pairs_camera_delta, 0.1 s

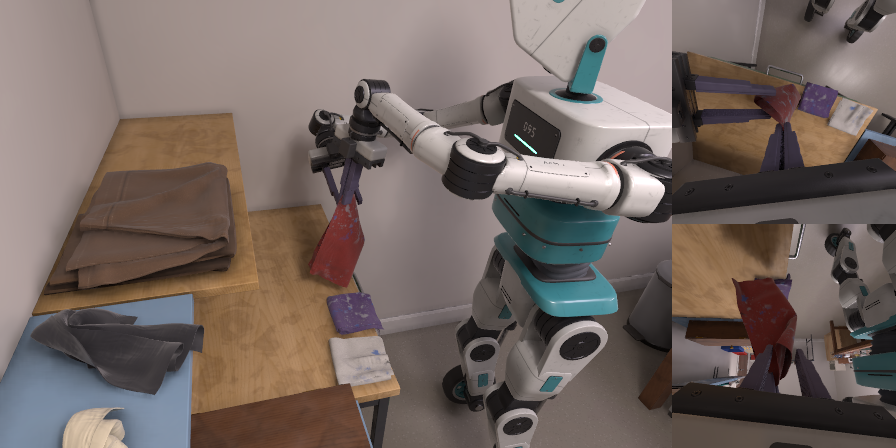R 34 -59 1114, 29 87 -40, 96 -25 16, 42. L 22 -63 1047, -21 80 57, 61 56 -56, 3. Base. Camera 1575, 3 -83 -55

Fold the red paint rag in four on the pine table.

R: position x=+0 y=+2 z=+1 rotation rx=+0.0 ry=-0.1 rz=-0.1 grip=-20 | L: position x=+0 y=+0 z=+0 | base forward=+0 left=+0 turn_left=+0.0
